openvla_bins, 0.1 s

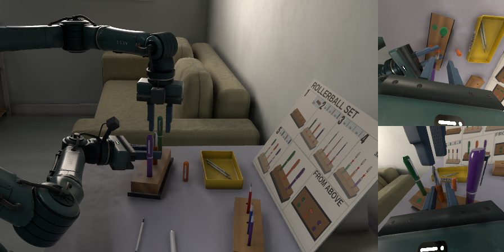R -91 71 1025, 88 5 48, 43 35 -83, 23. L -75 1 997, -5 92 40, 99 9 -8, 32. Base. Camera 548, 5 -92 -39

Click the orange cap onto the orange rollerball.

128 128 128 128 128 128 53 142 131 128 127 128 128 74 128 128 128
